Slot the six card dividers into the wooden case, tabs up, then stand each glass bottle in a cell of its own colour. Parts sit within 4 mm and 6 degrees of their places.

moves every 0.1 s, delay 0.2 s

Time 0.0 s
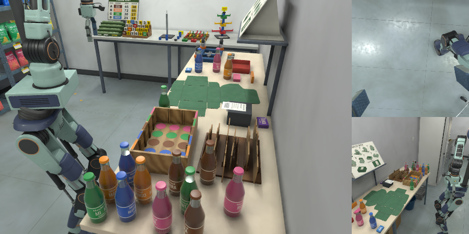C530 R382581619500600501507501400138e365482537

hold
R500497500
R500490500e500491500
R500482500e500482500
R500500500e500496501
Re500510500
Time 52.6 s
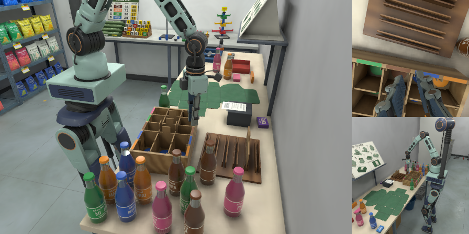C530 R517616450500600500527500404022e461482468

R532499496500482499500
R532499496500481500500
R532499496500481500500
R532500496499482499500
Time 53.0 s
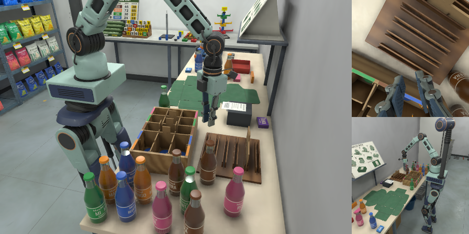C530 R533616448500600501556500417022e467488464

R532499496499482499500
R532499497500482499500
R533499496500482499500
R532499495500482500500
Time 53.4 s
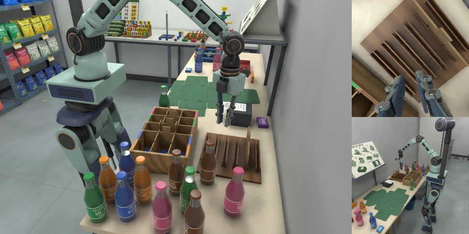C530 R548615447500600500577500436022e474496460

R532499496500482500500
R531500496500483499500
R528500497500485499500
R523500497499488499500
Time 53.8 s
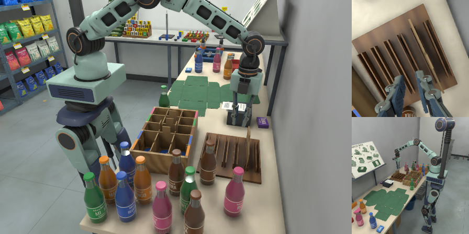C530 R560615445500600501590500457022e482507458

R516503498499493499500
R510506499500497499500
R504505500
hold
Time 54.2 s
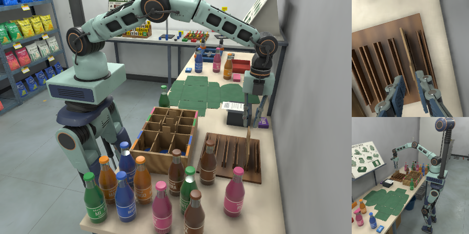C530 R570616443500600500597500474022e488517459

hold
hold
R500509499
R500518498500499500500
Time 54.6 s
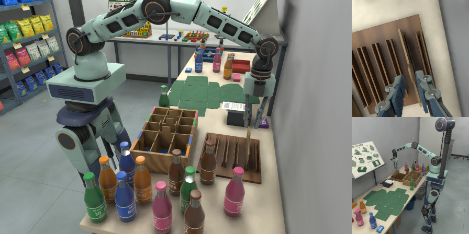C530 R571616444501600500597499474022e489519459

R500523499
R500521500499500500500
R500516500
R500510500500500500478
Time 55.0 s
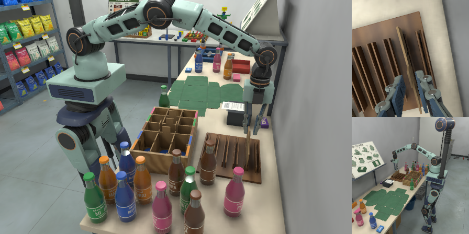C530 R571624443501600500597499475022e490522458

R500506500
hold
hold
hold
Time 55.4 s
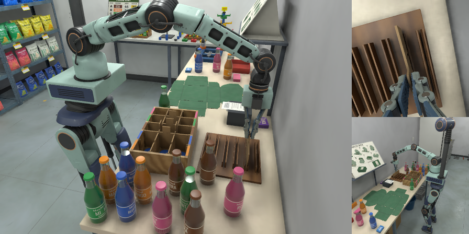C530 R571628443500600500597500475004e491525458

R500488499
R499474499500501500500
R496461500500504500500
R493455500500507500500
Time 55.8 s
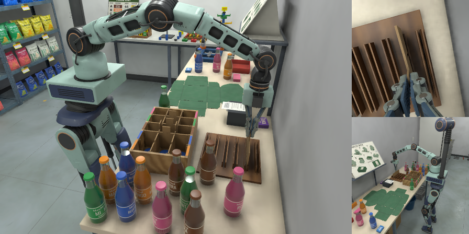C530 R571625443501600500597499475003e491524458

R486460499500512500500
R479469498500516501500
R474477498501517501500
R470483498501517500500
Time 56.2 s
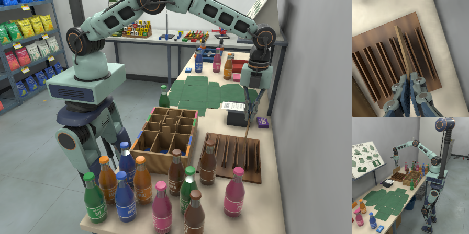C530 R566607443501600499592499461003e485511459

R467489498500518500500
R466493498500518501500
R466497498500517501500
R465499497500517501500
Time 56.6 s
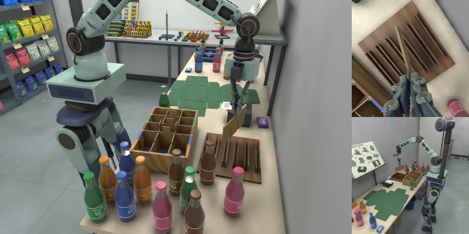C530 R553600442502600499578498438003e475497460

R465499497500517501500
R466500498501517500500
R465501497501518500500
R464501497500518501500
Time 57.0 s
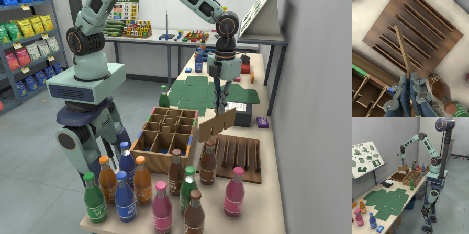C530 R538600441501600499560499420003e465487462

R465501498500517501500
R465501498500517501500
R465500497500517501500
R465500497500518500500
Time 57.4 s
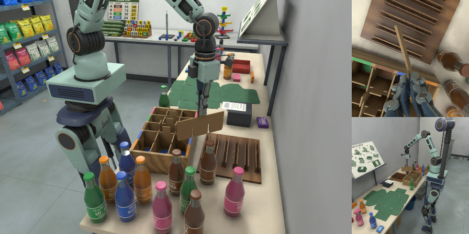C530 R522601440501600499536499407003e456480466

R466500498500517500500
R465501498501517501500
R465501497501517501500
R467501497500517501500
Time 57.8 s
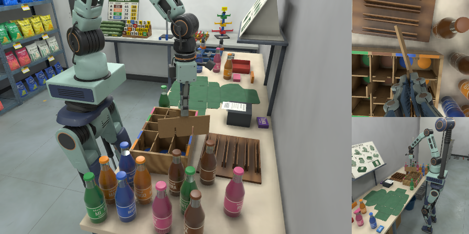C530 R507601439501600499510499400003e448474470

R470501498500515500500
R475501499500512500500
R483504499500507501500
R491507499
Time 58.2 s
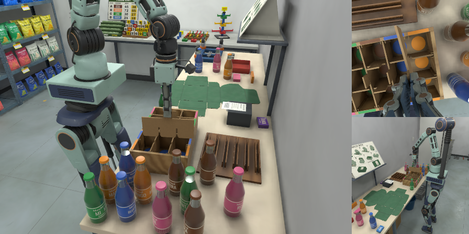C530 R493601438501600500486500401003e440470473

R497505499
R499501500500500500500
hold
hold
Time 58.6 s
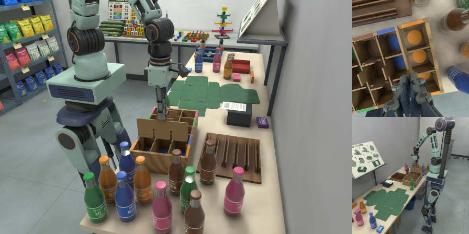C530 R489603437500600500482500402003e439470473

R501508500
R501516500
R500521500
R500523500
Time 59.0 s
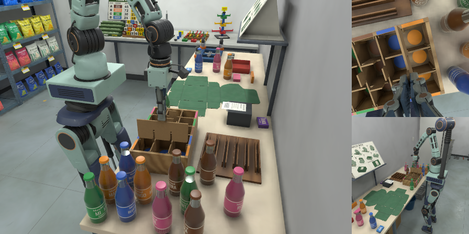C530 R489606438500600500481500402003e440470473

R500530501
R500535500
R500535500
R500528500
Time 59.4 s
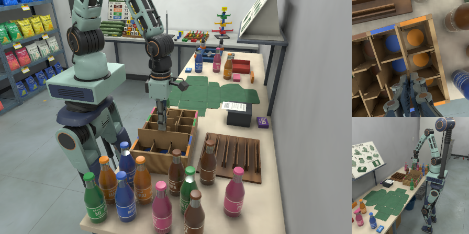C530 R489617438500600500481500402003e446474468

R500520500
R499513500
R500507500
R500503500
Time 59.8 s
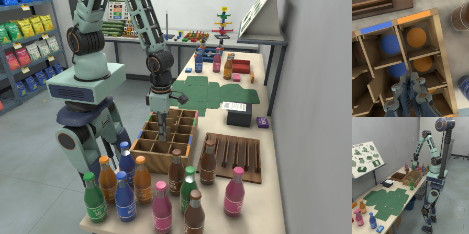C530 R489627438501600500481500402003e454480462

hold
hold
R500500500
hold
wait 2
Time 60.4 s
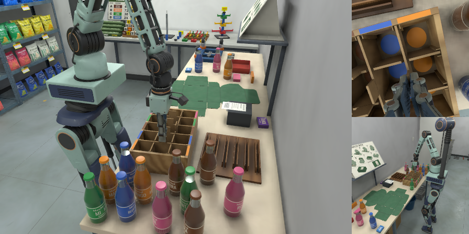C530 R489628438501600500481500402003e454480462

R501501500500500500516
R501502500
R500503500
hold
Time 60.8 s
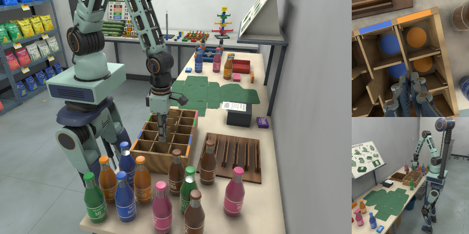C530 R489628438501600500481500402009e454480462

hold
hold
R501495500500500500523
R500485500
R500476507500501500500
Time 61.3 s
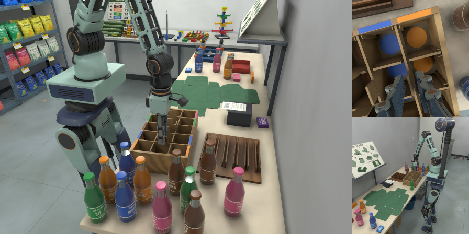C530 R489629438501600500481500402022e455481461

R499472523500503502500
R499474537500504503500
R499481545501505503500
R498488548502506504500
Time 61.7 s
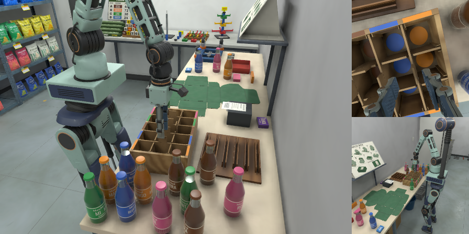C530 R489619442500600500479500402045e449475468

R499490549502506504500
R499490551501506504500
R498491551502506504500
R499491549502507504500
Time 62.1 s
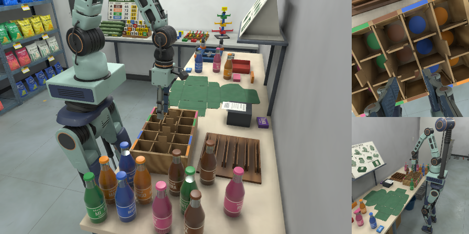C530 R489612463495600501471500404045e445470481

R499491549502507504500
R499491551502506503500
R499491550503506503500
R499491549503506503500
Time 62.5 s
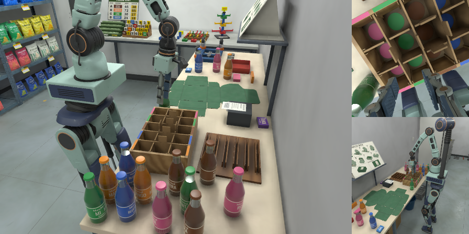C530 R488609482490599503463499407045e443469489

R500491548503506503500
R499491546502506503500
R499493539502505503500
R500496530502504502500
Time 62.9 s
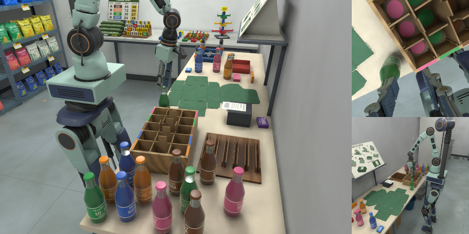C530 R488604507485599507454500411045e442468494

R500502517
R500505508
R500504503
R500501501501500500500
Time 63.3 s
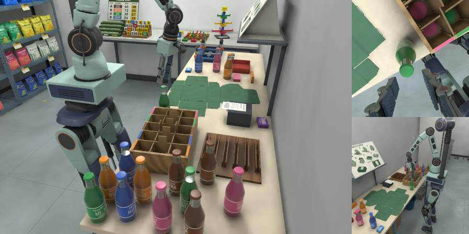C530 R487603521483598510448500414045e443468497

hold
R501500499
R501504499
R501512500
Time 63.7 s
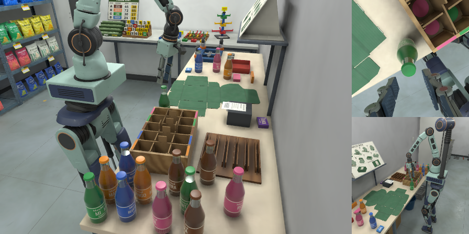C530 R487604522483598511448500414045e444469497

R500518500
R500521500
R500520500
R500515500
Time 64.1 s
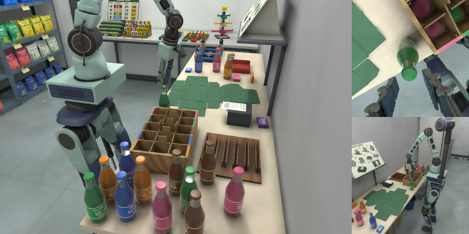C530 R488608522483598511448500414045e448470497

R500509500500500500469
R500504500
hold
R500500500
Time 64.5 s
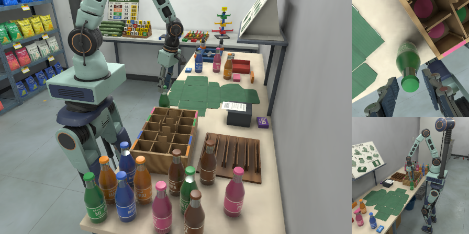C530 R488615522482598511449500414043e454473498

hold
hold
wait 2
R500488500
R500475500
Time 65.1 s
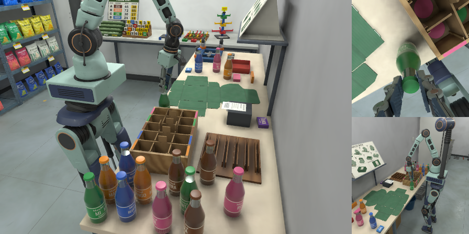C530 R488615522482598511449500414026e455473498

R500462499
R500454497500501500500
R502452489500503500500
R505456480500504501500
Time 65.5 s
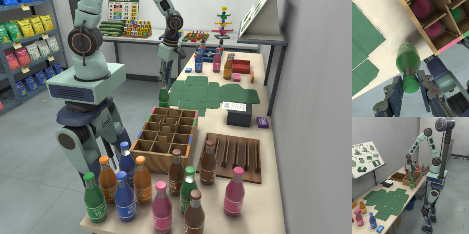C530 R488606521483598511448500414027e446469497

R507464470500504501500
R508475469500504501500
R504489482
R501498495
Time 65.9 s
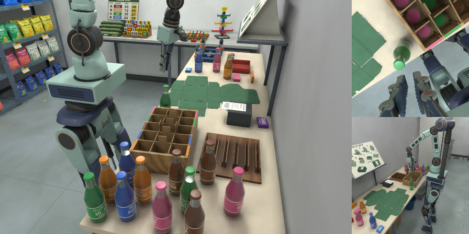C530 R489586513484598512444501417014e431465496

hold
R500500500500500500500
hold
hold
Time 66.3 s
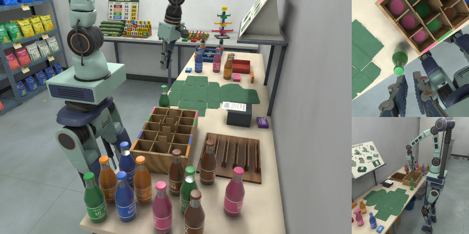C530 R490583509483598512442501418014e430465495

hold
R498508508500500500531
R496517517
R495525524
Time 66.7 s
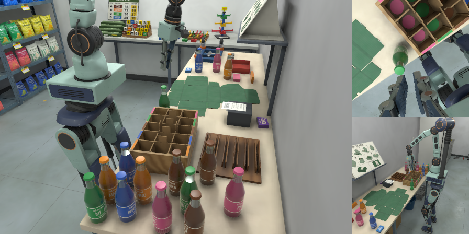C530 R490584509484598512442501418014e430465495

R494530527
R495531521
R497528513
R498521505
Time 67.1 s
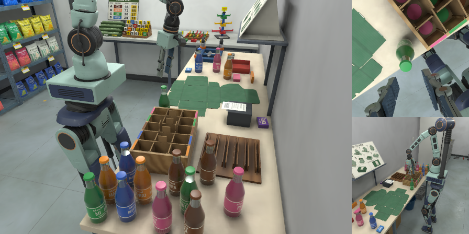C530 R488595519483598512443500418045e436466496

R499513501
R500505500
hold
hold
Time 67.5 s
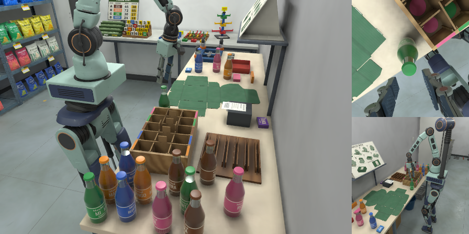C530 R487604522483598512442500418045e444469497

R500509500
R500518500499500500500
R500521499
R500520500
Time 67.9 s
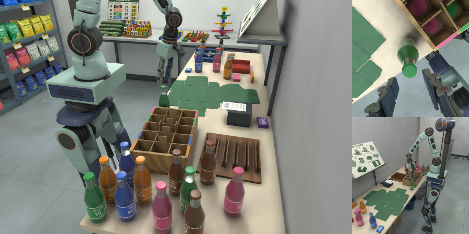C530 R487606522483598512442501418045e445469497

R500516500
R500511500500500499469
R500505500
R500502500
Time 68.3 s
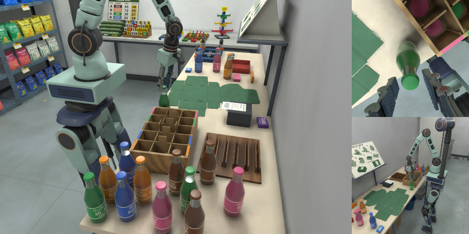C530 R487614521483598512442500418045e453472498

hold
hold
R500489500
R500476500
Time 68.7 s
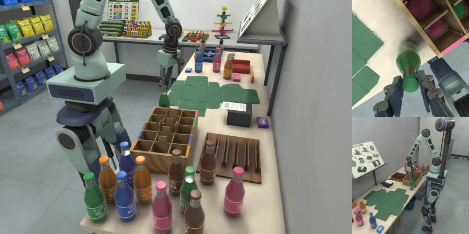C530 R488615521484598512442500418026e454473498

R500462499
R501453497
R502451490
R504455481
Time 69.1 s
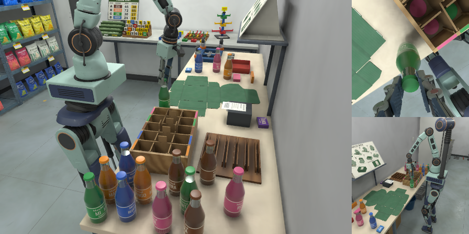C530 R488603521484598512442500418026e445469497

R507462470
R509471462
R510481457
R510487453
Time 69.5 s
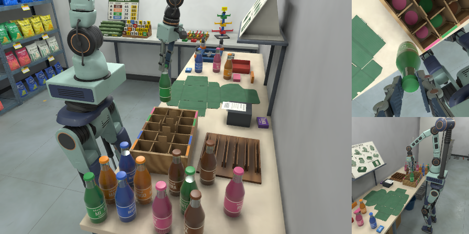C530 R490584511484598512442501418026e430465496

R510491453
R510492454
R509494460
R507496468
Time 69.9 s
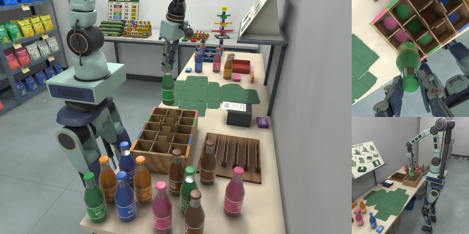C530 R494579490484598512443501418026e430465493

R504501480
R502504490
R501504497
hold
